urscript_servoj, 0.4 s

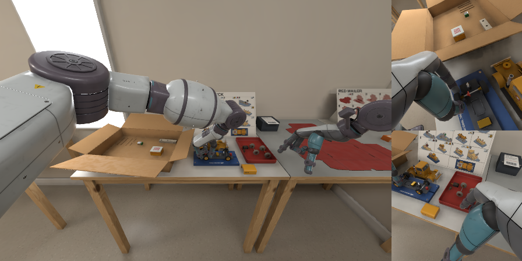R joints 109 81 -67 111 97 -62 34, 681 -374 128, -17 42 -89, 98 7 -16, 85, tips 22 -13 152, 21 129 153, 9 54 93. L joints 141 8 -113 83 93 -97 165, 795 -48 51, 14 -13 -98, 2 -99 14, 8, tips 22 -38 153, 24 -77 155, 9 -56 78. Torso joints 290. Base. Head 0 28. Camera 266 0 468, 88 0 -47, 0 -100 0
servoj([1.9040, 1.4085, -1.1679, 1.9331, 1.6879, -1.0760, 0.6018]) # right
rq_move(73) # right
set_thumb([0.022, -0.013, 0.152]) # right
set_index([0.021, 0.129, 0.153]) # right
set_middle([0.009, 0.054, 0.093]) # right
servoj([2.4630, 0.1447, -1.9807, 1.4568, 1.6207, -1.6962, 2.8803]) # left
rq_move(237) # left
set_thumb([0.022, -0.038, 0.153]) # left
set_index([0.024, -0.077, 0.155]) # left
set_middle([0.009, -0.056, 0.078]) # left
set_torso([0.290])
set_base([0.000, 0.000, 0.0000])
set_head([-0.0009, 0.4883])

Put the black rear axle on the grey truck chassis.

servoj([1.9036, 1.4069, -1.1684, 1.9309, 1.6879, -1.0761, 0.6008]) # right
set_index([0.022, 0.129, 0.153]) # right
servoj([2.4559, 0.1416, -1.9822, 1.4446, 1.6153, -1.6934, 2.8732]) # left
rq_move(255) # left
set_thumb([0.024, -0.049, 0.151]) # left
set_index([0.025, -0.067, 0.151]) # left
set_base([0.000, 0.000, 0.0003])
